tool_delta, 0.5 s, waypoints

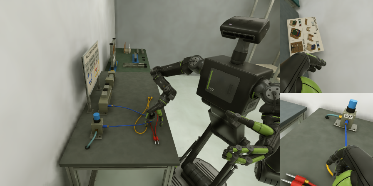R 110 637 746, 4 88 -47, -100 0 -9, 50, tips 15 3 124, 15 91 125, 6 44 74, -10 40 66, -21 39 60. L 248 279 313, -94 -13 32, 34 -25 91, 96, tips 15 12 123, 21 -106 124, 4 -106 125, -13 -107 122, -28 -104 102. Base. Camera 1540, 2 49 87, 100 -4 0

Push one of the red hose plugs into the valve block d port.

R535517524490482495500t500500500i500500500m500500500r500500499l500500500 L500500500500500500500 B500500500
